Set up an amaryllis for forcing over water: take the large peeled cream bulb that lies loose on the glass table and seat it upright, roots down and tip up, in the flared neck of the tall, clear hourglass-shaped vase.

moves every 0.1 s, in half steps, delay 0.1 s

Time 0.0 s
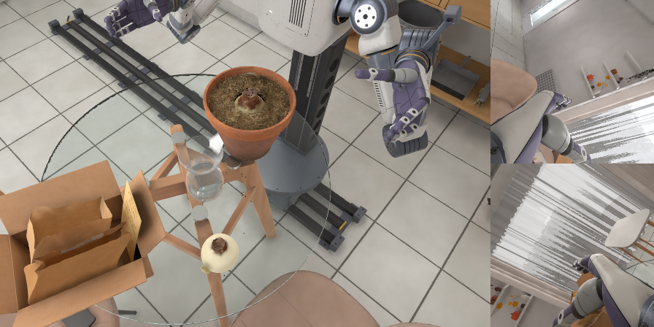C556 R438625438509483402401506490096t515488623i521606624m504606625r487607622l472604602e448697537 L561606358411484457460481590096t515512623i521394624m504394625r487393622l472396602e616689406

hold
Lt500501499i500498499
Lt500508497i500491496m500495498r500498499
Lt499515492i500484491m500490494r500492495l499495497
Lt500520487i500479485m500481487r500485490l499489492
Lt501517487i500483488m500482486r500483488l498482484
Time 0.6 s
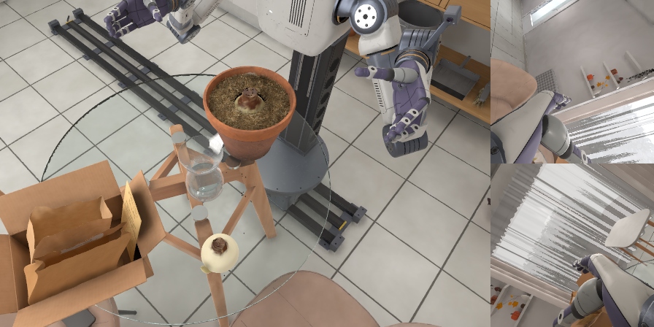C556 R438625438509483402401506490096t515488623i521606624m504606625r487607622l472604602e448697537 L561606358411484457460481590096t515519620i521388622m504389623r487390620l472395602e616689406

Lt499510491i500490490l499487488
Lt500505494i500495494m500493494r500492494
Lm500497498r500494495l499496495
Lt501499501i500501501m500501501r500498498l500499498
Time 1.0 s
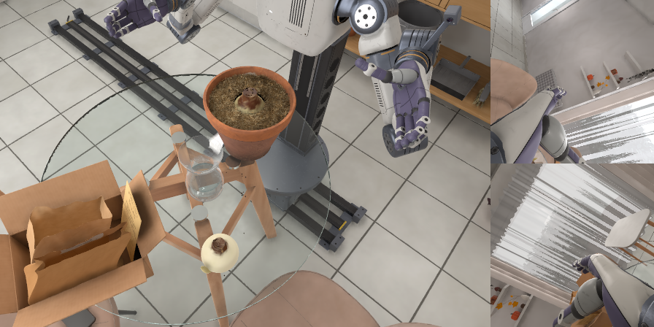C556 R438625438509483402401506490096t515488623i521606624m504606625r487607622l472604602e448697537 L561606358411484457460481590096t515536607i521371608m504371609r487373608l470378587e616689406

L487508495502500496500t500492508i500512510m500512510r500512509l502511511
L469520489503500490500t500489509r500512510
L445536480506502479500t500488508i500514509m500512509r500512509l501506505
L429548474507502473500t500491505i500506504m500505504l500503502
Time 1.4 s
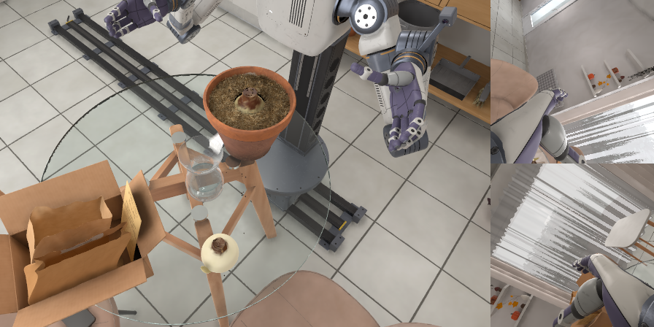C556 R438624438509483402401506490096t515488623i521606624m504606625r487607622l472604602e448697537 L558608357411487457459482589096t515530613i521380615m504379616r487380613l472387596e617689405

L418552471508502467500i500504503m500505503r500504502
L416552469510502463500t500497502r500502501
L418552469510502461500t500500501i500503501m500503501
L422550470510502463500t500488504i500511504m500507502
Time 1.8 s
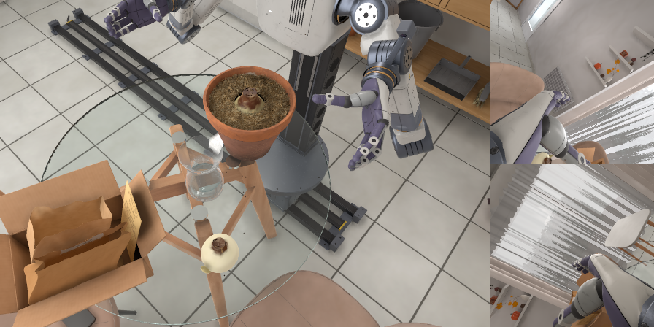C556 R438625438508483402401506490096t515488623i521606624m504606625r487607622l472604602e448697537 L542619351410510458457486589096t515520619i521386620m504386621r487386617l472392600e617682399

L423550472510502463500t500502499i501500500m500500501
L425548474510502461500t500501499i500497499m500498500l499496497
L427550474510502461500e445466462
L429552474510502463500e440472468
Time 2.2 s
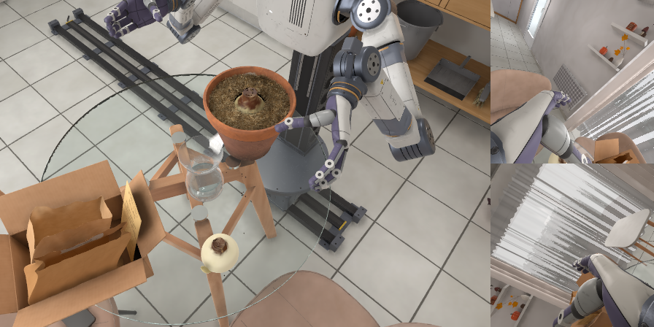C556 R438625438508483402401506491096t515488623i521606624m504606625r487607622l472604602e448697537 L526631345416537461455492589096t515518619i521389621m504388622r487386617l472392600e610674390

L431558475510502463500e437480477
L435562477510502463500e436488483
L437568479510502461500e438486485
L441572478510502463500
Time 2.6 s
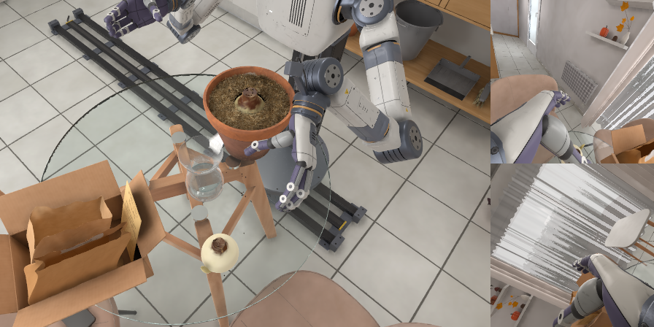C556 R438624438508483402401506491096t515488623i521606624m504606625r487607622l472604602e448697537 L512643340429561465455498589096t515519619i521387620m504386622r487386617l472391599e597669385

L445580480512502462500
L449590479510502463500
L454598483510502463500
L460600484508502465500
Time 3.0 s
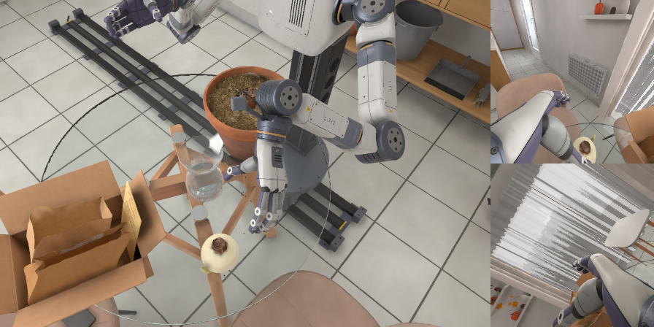C556 R438625438508483402401506491096t515488623i521606624m504606625r487607622l472604602e448697537 L502661336448581472456503590096t515519619i521387620m504386622r487386617l472391599e585668384

L471600489507502473500e469510507
L479598490504502483500
L487590493
L492580497500500498500
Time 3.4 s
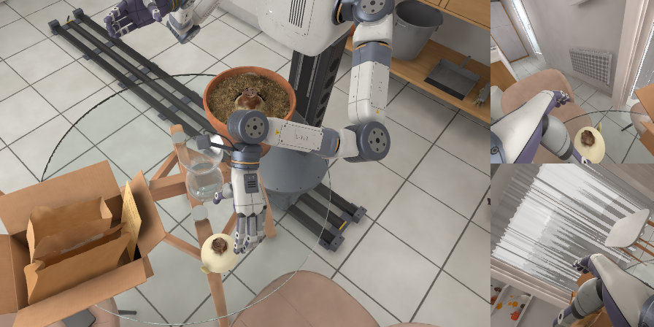C556 R438625438508483402401506490096t515488623i521606624m504606625r487607622l472604602e448697537 L496682333464591477459507591096t515519619i521387620m504386622r487386617l472390599e578671386

L496566498
L498552498
L498532498
hold
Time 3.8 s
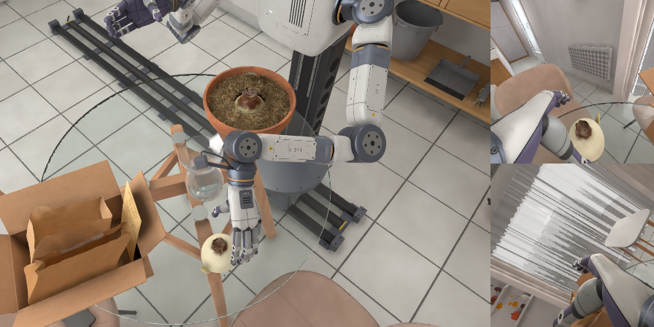C556 R438625438508483402401506490096t515488623i521606624m504606625r487607622l472604602e448697537 L494696333465591477459507591096t515519619i521387620m504386622r487386617l472390598e578676389

hold
hold
L491518495m500501500r500502501l500501501
L485536490t500495502i500503501m500503501e488502503
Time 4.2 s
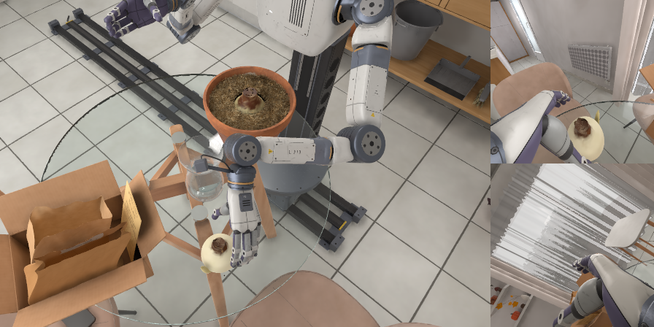C556 R438625438509483402401506490096t515488623i521606624m504606625r487607622l472604602e448697537 L494698333465591477459507591096t515519619i521387620m504386622r487386617l472390598e579677389

L480554486t500498501i500502501m500502501
L484556486t500494502i500504501m500502500
L489556493t500487504i500507503m500504501
L496548496500500500500t500499500i500499500m500501500
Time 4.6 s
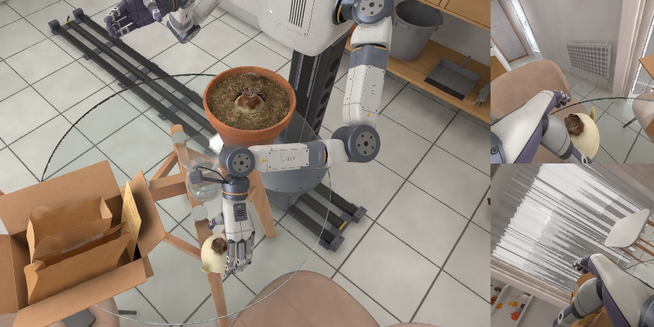C556 R438625438508483402401506490096t515488623i521606624m504606625r487607622l472604602e448697537 L491707330465591477459507591096t515515620i521390621m504389622r488388618l472391599e576679391

L500538500t500496501i500501501m500502501
L500528500t500509498i500496499m500497500
L500516500i500498499m500498500
Lt500507498
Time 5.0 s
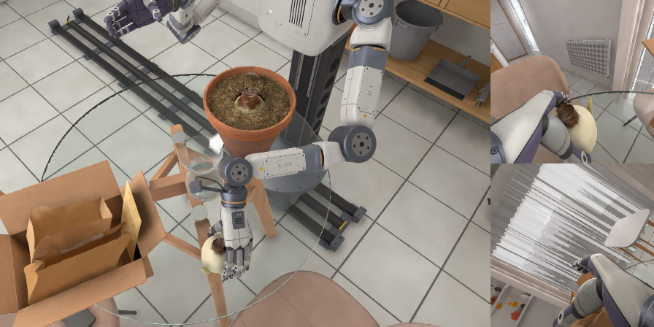C556 R438625438509483402401506490096t515488623i521606624m504606625r487607622l472604602e448697537 L490715330465591477459507591096t515512622i521391622m504391623r488388618l472391599e575681393

Lt500502499
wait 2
Lt500494503i500504503m500505503r500503502l500507505
hold
Li500505503m500506502r500504502
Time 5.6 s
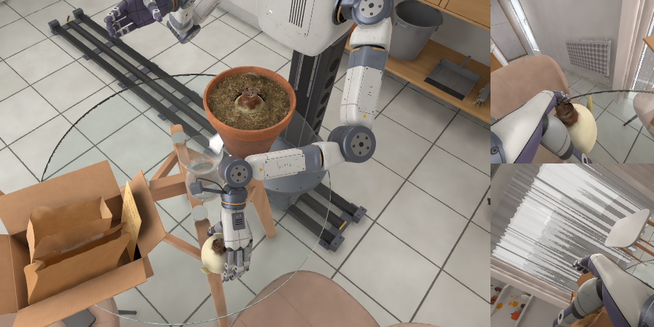C556 R438625438509483402401506490096t515488623i521606624m504606625r487607622l472604602e448697537 L490716330465591477459507591096t515517621i521390622m504390624r488389619l472393600e575681393

Lt500499500i500505502m500506500r500504502
Li500505502r500504501
Li500505501m500504500r500503501l500498499
Li500504500m500505500r500506500l500497498
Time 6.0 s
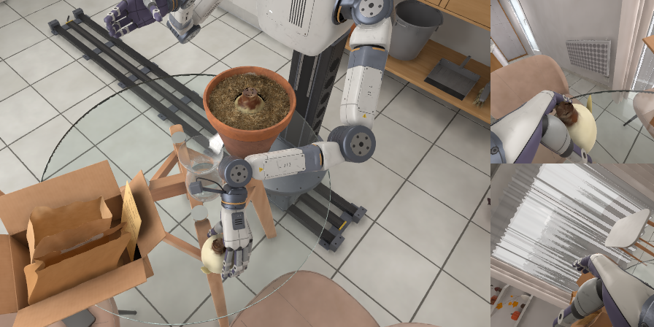C556 R438625438509483402401506490096t515488623i521606624m504606625r487607622l472604602e448697537 L490716330465591477459507591096t516513623i521397625m504398625r488394621l472398604e575681393

Lt500501500i500504500m500505500
Li500504500m500505500r500505500
Li500505500m500505500r500505500
Li500504500m500505500r500505500
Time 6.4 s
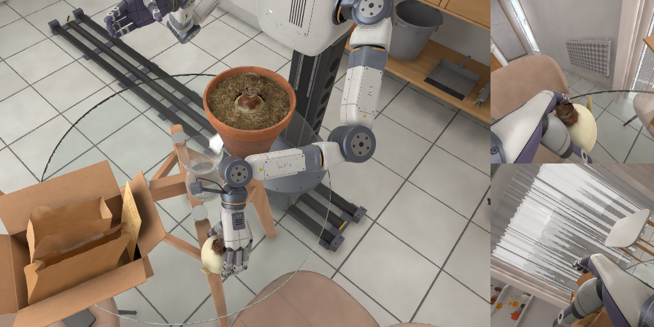C556 R438625438509483402401506490096t515488623i521606624m504606625r487607622l472604602e448697537 L490716330465591477459507591096t515515622i521403626m504404625r488401622l472398604e575681393

Lt500499500i500504500m499500500r500505500
Lt500491503i500502501m500501500r500506500l500502501
Lt500477505i500508501m500505500
Lt500465505i500515501m500509500l500503502
Lt500465504i500518501m500511500r500505500l499503501
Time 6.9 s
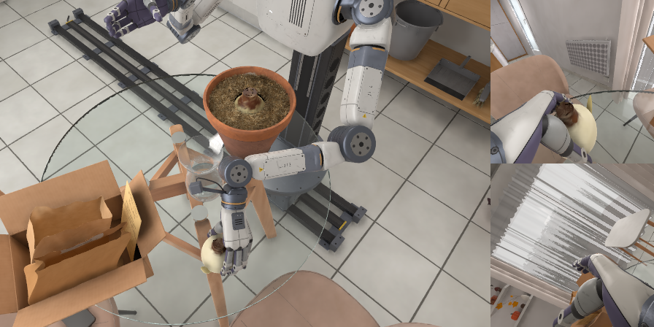C556 R438625438508483402401506490096t515488623i521606624m504606625r487607622l472604602e448697537 L490716330465591477459507591091t516511623i521406626m504404625r488408621l473401605e575681393

Lt499465503i499521499m500515499r500506500
Ll500499500
Lr501507500l500506503
Li499521500m501514499
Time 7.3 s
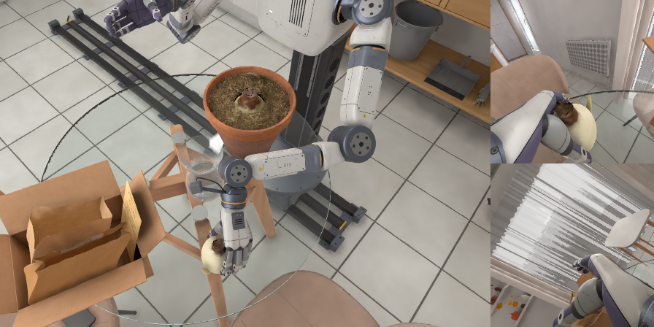C556 R438625438509483402401506490096t515488623i521606624m504606625r487607622l472604602e448697537 L490716330465591477459507591088t516509624i521406625m503404625r487408621l472404606e575681393

Ll500499500
L500498500t498466503l501502501
L498482504
L497460510
